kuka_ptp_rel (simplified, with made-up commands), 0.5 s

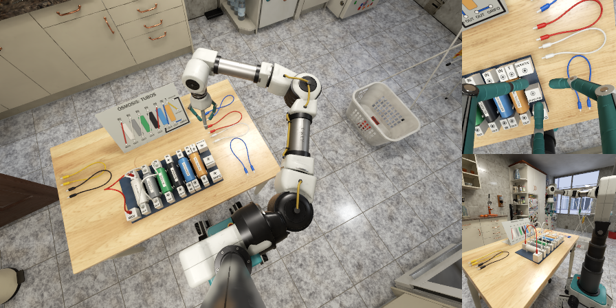R joints 98 41 -90 93 -85 94 8, 533 -138 282, 0 0 -100, -73 -68 0, 36, tips 0 -24 200, 21 12 199, -21 12 200. Torso joints 384. Base. Camera 46 -32 1124, 32 -16 -93, -44 -90 0

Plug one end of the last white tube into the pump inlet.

PTP_REL {A1 -7.94, A2 0.45, A3 -3.46, A4 -5.29, A5 -5.85, A6 -8.75, A7 23.31}
GRIP(35.8)
